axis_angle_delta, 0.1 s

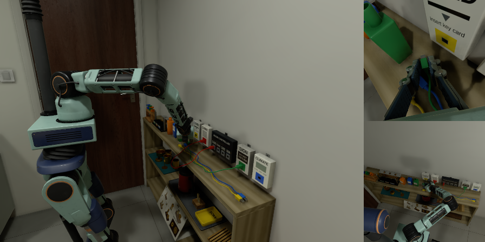R 629 129 25, 42 63 -65, 84 -55 1, 20. Base. Camera 113 -924 501, 39 88 -28, 91 -41 0

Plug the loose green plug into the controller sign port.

position: 0.0 0.0 0.0; rotation: -0.97 0.19 0.17 0.1; gripper: 0.0
base: 0.0 0.0 0.0
